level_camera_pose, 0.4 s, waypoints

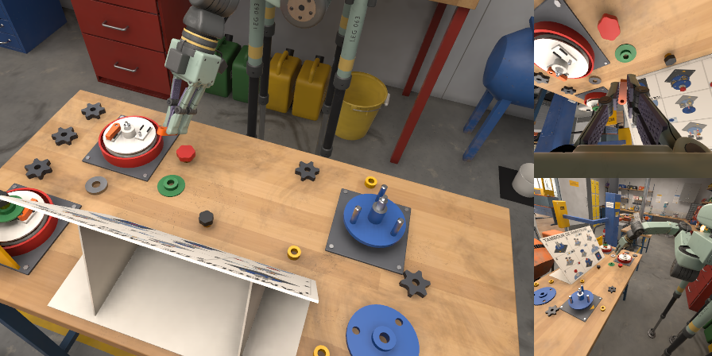R -150 539 566, -32 83 -45, 75 -7 -66, 12. Camera 680, 4 78 63, 100 -5 0
R463635391468583455575493434012

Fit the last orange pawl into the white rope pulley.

R449636405487598486590505457000
